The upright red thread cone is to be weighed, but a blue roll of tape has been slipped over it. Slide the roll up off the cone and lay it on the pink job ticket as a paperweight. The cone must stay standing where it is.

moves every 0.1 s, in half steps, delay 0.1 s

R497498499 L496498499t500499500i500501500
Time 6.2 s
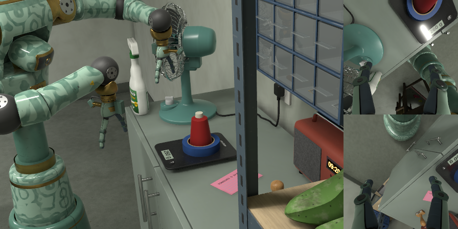C523 R455624515500600500550500586083t500451596i500549597e403589480 L486616601500600500450500414083t500550596i500451597e451570653

L497500499499496496500t500490500i500512500
L501504496495492493500t500488500
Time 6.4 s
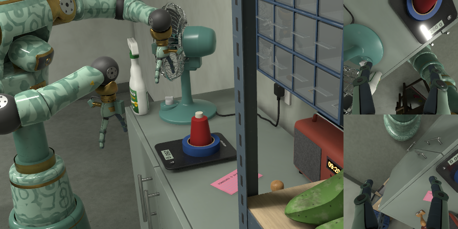C523 R455624515500600500550500586083t500451596i500549597e403589480 L486616601500600500450500413083t500549596i500451597e451570653

L505508490494486489500t500489500i500511500
L508510487492480484500t500492499i500510499
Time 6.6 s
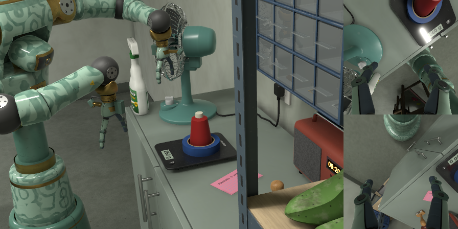C523 R455624515500600500550500586083t500451596i500549597e403589480 L487617600503600498453500411068t500540597i500461597e451570654

L509514484490476482500t500493500i500511500
L509514484489476481500i500511500
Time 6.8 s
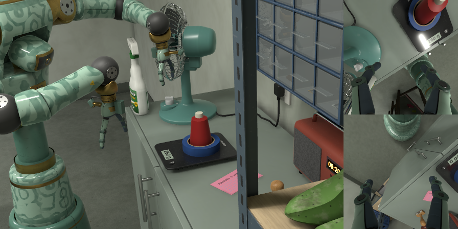C523 R455624515500600500550500587083t500451596i500549597e403589480 L489618598510599495461499408058t500535596i500466597e451570654

L510516481488474479500t500495500i500512500
L510516481488474479500t500494500i500507500
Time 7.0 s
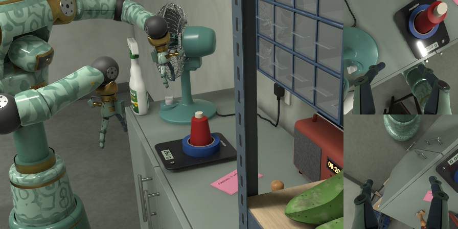C523 R455624515500600500550500587083t500451596i500549597e403589480 L490620596518598492470498405049t500532597i500472597e450571654

L510514481488474479500t500493500i500505500
L510514481488474479500t500492500i500504500
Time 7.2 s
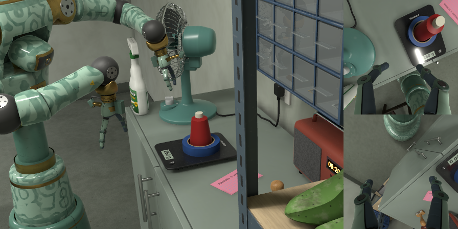C523 R455624515500600500550500587083t500451596i500549597e403589480 L492622594527596490480495402040t500529597i500477597e450574653

L509516484489474481500t500492500
L510516481489476481500t500494499i500512497
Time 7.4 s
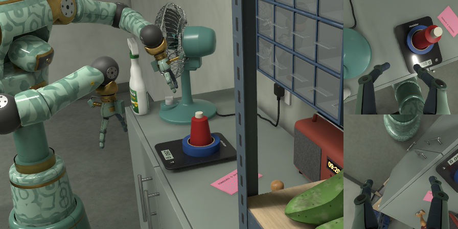C523 R455624515500600500550500587083t500451596i500549597e403589480 L494624592535593489489492401034t500524597i500479597e449577653

L510516481488476479500t500481493i500529486e484562480
L510516481490474478500t500499500i500499500e476574475
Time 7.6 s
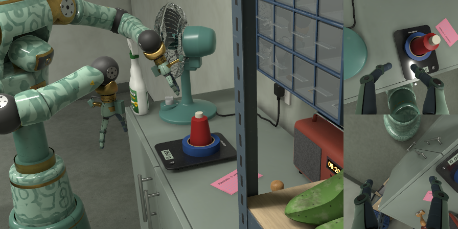C523 R455624515500600500550500587083t500451596i500549597e403589480 L495626590543590488498488401024t500520596i500484596e448581652

L510516481489474481500e474574469
L510516481489474481500e473570465
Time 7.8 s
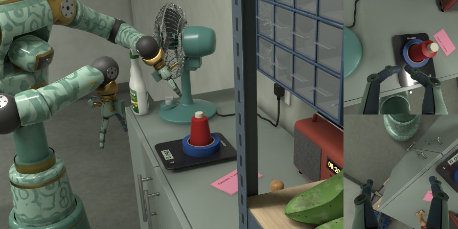C523 R455624515500600500550500587083t500451596i500549597e403589480 L497628588551585490507484402008t500513594i500494593e446589649

L511514483491474480500e471568461
L511514483491476480500e470564458
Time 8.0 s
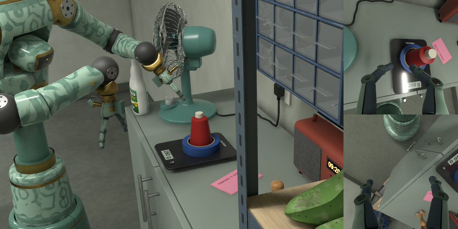C523 R455624515500600500550500587083t500451596i500549597e403589480 L498630586558581491515479403025t500519596i500483596e442597645

L508512487492480484500e471552461
L505508490493486487500e478536468
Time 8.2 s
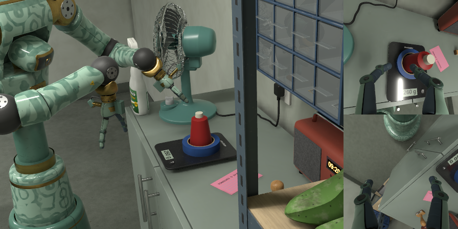C523 R455624515500600500550500587083t500451596i500549597e403589480 L500632584564576494522474406027t500519596i500481597e439604641

L502504493495492493500e488522479
hold
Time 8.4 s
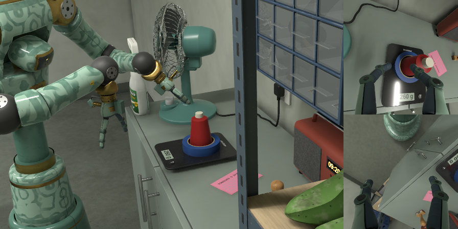C523 R455624515500600500550500587083t500451596i500549597e403589480 L501632583567574495525471408028t500519596i500481597e436608638

hold
hold
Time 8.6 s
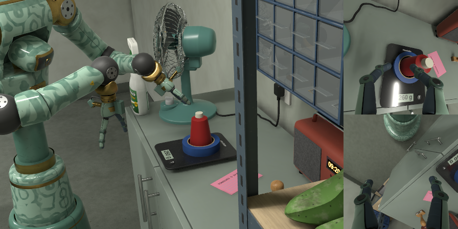C523 R455624515500600500550500587083t500451596i500549597e403589480 L501632583568574496526471408028t500519596i500481597e436609637

hold
hold
L496498501
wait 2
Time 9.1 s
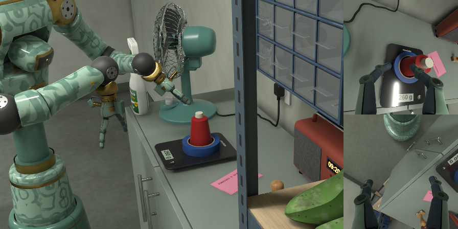C523 R455624515500600500550500587083t500451596i500549597e403589480 L501632583568574495525471408028t500519596i500481597e436609637

hold
R496504501 L497502499e488520485
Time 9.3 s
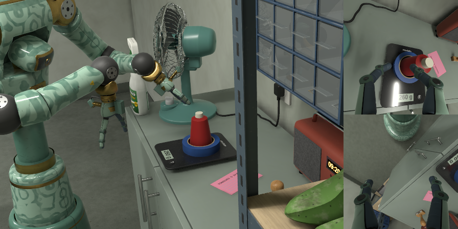C523 R455624515500600500550500587083t500451596i500549597e403589480 L501632583568574495525471408028t500519596i500481597e436609637

R496516501e501522502 L497514499e467554461
R497532499e501540504 L496530499e455582444
